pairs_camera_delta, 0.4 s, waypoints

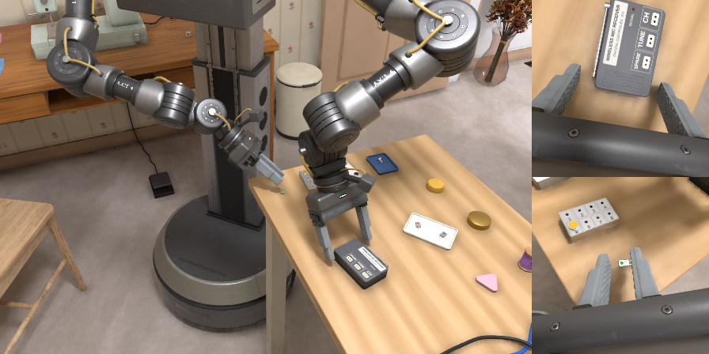R 27 -1 1052, 75 64 17, -9 35 -93, 23. L 164 133 906, 27 93 24, -85 35 -40, 86. Camera 714, 0 -77 -64

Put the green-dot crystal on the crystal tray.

R: position x=-64 y=-58 z=-25 rotation rx=+0.6 ry=+0.3 rz=-0.1 | L: position x=-37 y=-57 z=+19 rotation rx=+3.7 ry=+2.5 rz=+4.2
